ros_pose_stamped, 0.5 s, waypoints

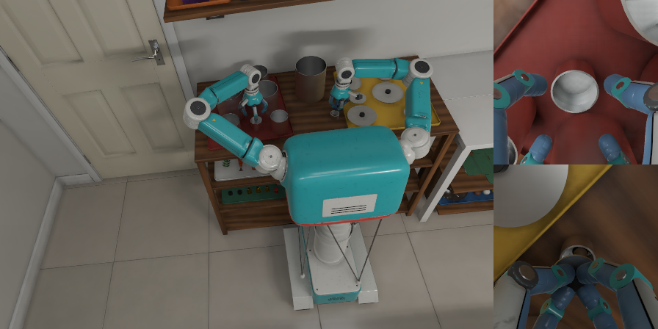R 410 -75 79, 2 2 -100, 1 100 2, 7, tips 0 -10 121, 10 0 122, 0 10 122, -10 0 122. L 410 304 104, -1 1 -100, -9 100 1, 63, tips 0 38 123, 38 0 123, 0 -38 123, -38 0 123. Base. Camera -740 289 1267, 60 5 -80, -6 -99 -11
right_pose: {position: {x: 0.4103, y: -0.0749, z: 0.0795}, orientation: {x: 0.003, y: 1.000, z: 0.011, w: 0.012}}
right_gripper: {position: 0.0071}
right_thumb: {thumb_x: 0.0000, thumb_y: -0.0104, thumb_z: 0.1213}
right_index: {index_x: 0.0102, index_y: 0.0000, index_z: 0.1218}
right_middle: {middle_x: 0.0000, middle_y: 0.0102, middle_z: 0.1220}
right_ring: {ring_x: -0.0105, ring_y: 0.0000, ring_z: 0.1216}
left_pose: {position: {x: 0.4103, y: 0.3042, z: 0.1042}, orientation: {x: 0.044, y: -0.999, z: -0.003, w: 0.005}}
left_gripper: {position: 0.0634}
left_thumb: {thumb_x: 0.0000, thumb_y: 0.0384, thumb_z: 0.1235}
left_index: {index_x: 0.0384, index_y: 0.0000, index_z: 0.1230}
left_middle: {middle_x: 0.0000, middle_y: -0.0384, middle_z: 0.1229}
left_ring: {ring_x: -0.0379, ring_y: 0.0000, ring_z: 0.1233}
base: {forward: 0.0000, left: 0.0000, turn_left: 0.000}

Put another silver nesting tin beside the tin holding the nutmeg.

right_pose: {position: {x: 0.4088, y: -0.0740, z: 0.0392}, orientation: {x: 0.003, y: 0.999, z: 0.032, w: 0.006}}
right_gripper: {position: 0.0000}
right_thumb: {thumb_x: 0.0000, thumb_y: 0.0106, thumb_z: 0.1064}
right_index: {index_x: -0.0158, index_y: -0.0020, index_z: 0.1033}
right_middle: {middle_x: 0.0010, middle_y: -0.0199, middle_z: 0.0970}
right_ring: {ring_x: 0.0179, ring_y: -0.0020, ring_z: 0.0993}
left_pose: {position: {x: 0.4130, y: 0.3005, z: 0.0545}, orientation: {x: 0.044, y: -0.999, z: -0.002, w: 0.001}}
left_gripper: {position: 0.0630}
left_thumb: {thumb_x: 0.0000, thumb_y: 0.0385, thumb_z: 0.1235}
left_index: {index_x: 0.0385, index_y: 0.0000, index_z: 0.1229}
left_middle: {middle_x: 0.0000, middle_y: -0.0385, middle_z: 0.1229}
left_ring: {ring_x: -0.0380, ring_y: 0.0000, ring_z: 0.1233}
base: {forward: 0.0001, left: 0.0000, turn_left: 0.000}
